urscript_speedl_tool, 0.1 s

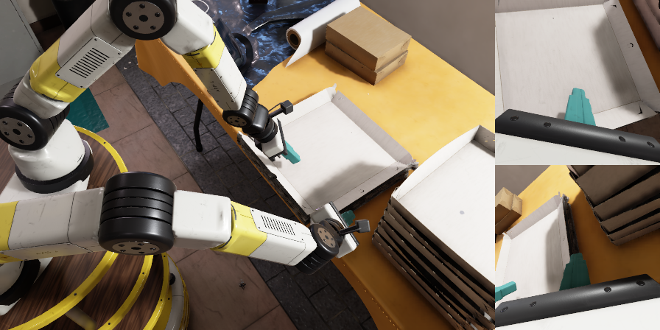R 204 917 488, 44 66 61, 51 37 -78, 0. L 86 930 680, 51 86 6, 12 -1 -99, 0. Camera 996, -4 81 58, 100 5 0

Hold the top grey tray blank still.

speedl(in_tool([0.002, 0.004, 0.014, 0.00, 0.00, 0.00]), a=5) # right
rq_move(254) # right
speedl(in_tool([-0.006, -0.003, 0.008, 0.00, 0.00, 0.00]), a=5) # left
rq_move(254) # left
